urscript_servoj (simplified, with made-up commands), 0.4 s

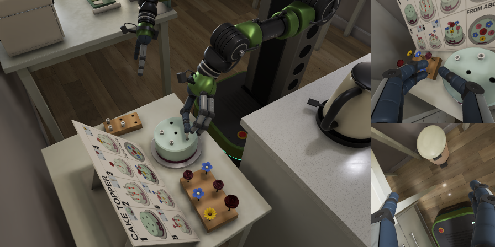R joints -3 -8 92 54 -54 90, 512 -112 28, 36 13 -92, -36 -89 -27, 126, tips 0 -75 146, 12 74 147, -12 74 147. L joints 5 -8 106 9 -62 68, 559 317 128, 61 56 -56, 20 -80 -57, 18, tips 0 18 145, 12 -17 146, -12 -18 146. Torso joints 560. Base. Camera 830 725 730, -34 -55 -77, -85 53 0
right: servoj([-0.0487, -0.1328, 1.6104, 0.9366, -0.9398, 1.5646])
right: rq_move(0)
right: set_thumb([0.000, -0.075, 0.146])
right: set_index([0.012, 0.074, 0.147])
right: set_middle([-0.012, 0.074, 0.147])
left: servoj([0.0859, -0.1450, 1.8532, 0.1570, -1.0755, 1.1826])
left: rq_move(218)
left: set_thumb([0.000, 0.018, 0.145])
left: set_index([0.012, -0.017, 0.146])
left: set_middle([-0.012, -0.018, 0.146])
set_torso([0.560])
set_base([0.000, 0.000, 0.0000])

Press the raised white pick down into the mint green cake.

right: servoj([-0.0490, -0.1318, 1.6092, 0.9363, -0.9397, 1.5649])
left: servoj([0.0856, -0.1449, 1.8130, 0.1599, -1.0372, 1.1769])
left: rq_move(214)
left: set_thumb([0.000, 0.020, 0.146])
left: set_index([0.012, -0.018, 0.146])
set_base([0.000, 0.000, 0.0001])
